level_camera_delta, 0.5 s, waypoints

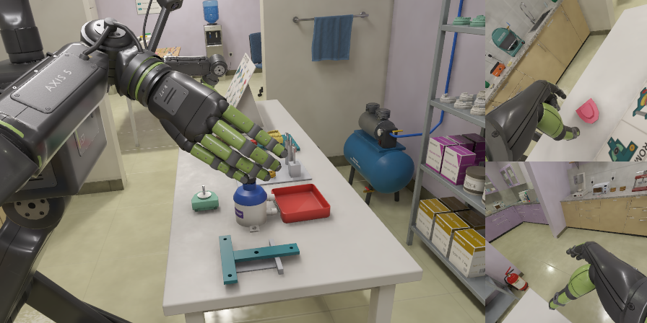R 7 168 445, 70 66 27, 36 0 -93, 96, tips 15 -12 123, 21 106 124, 4 106 125, -13 107 122, -28 104 102. L -196 412 1406, 1 100 -2, 94 -1 -33, 46, tips 15 -5 125, 15 -89 126, 6 -43 74, -10 -40 66, -21 -39 59. Base. Camera 497, -2 41 91, 100 6 0

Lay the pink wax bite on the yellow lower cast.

R500500500500500500500t500500500i500500500r500500500 L509531514500484499501t500500500i500500500m500500500r499500500l500500500 B500500500
